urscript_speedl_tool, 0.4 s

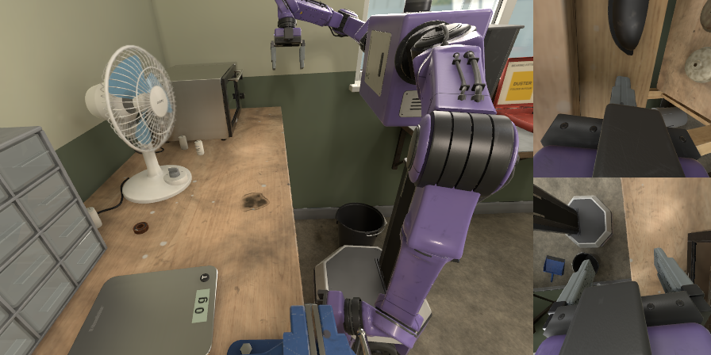R 72 148 1030, -1 93 -37, -100 -3 -4, 94. L 20 544 317, -91 30 27, 29 95 -8, 0. Base. Camera 592, -3 53 85, 100 5 0

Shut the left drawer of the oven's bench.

speedl(in_tool([0.000, 0.000, 0.000, 0.00, 0.00, 0.00]), a=5) # right
rq_move(1) # right
speedl(in_tool([-0.007, -0.006, 0.020, 0.00, 0.00, 0.00]), a=5) # left
rq_move(254) # left
set_base([0.000, 0.000, -0.002])
